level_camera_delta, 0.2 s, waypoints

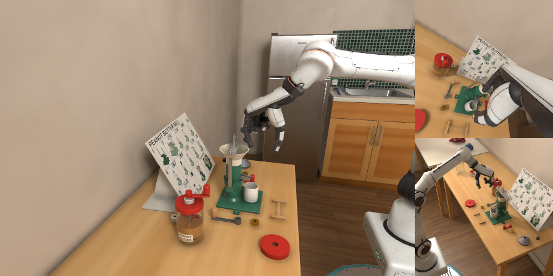R 168 301 765, 4 100 7, -85 0 53, 40, tips 21 21 177, 22 103 178, 9 62 105, -14 57 94, -30 55 85. Base. Camera 568, 0 34 94, 100 1 0

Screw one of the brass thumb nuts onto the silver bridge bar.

R511541473499507500484t500511499i500489499m500500499r500500499l500499499 B500500500
